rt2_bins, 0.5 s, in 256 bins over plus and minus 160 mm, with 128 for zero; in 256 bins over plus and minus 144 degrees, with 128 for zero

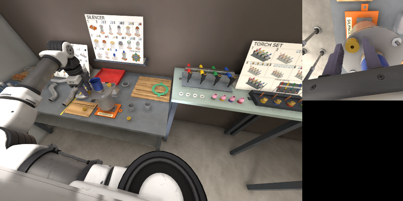R 588 445 212, 0 0 -100, 98 22 0, 35. Base. Head 11 49. Camera 247 15 609, 65 13 -75, 20 -98 0

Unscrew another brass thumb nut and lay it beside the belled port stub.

0 128 128 127 128 128 127 255 128 128 128 128 128
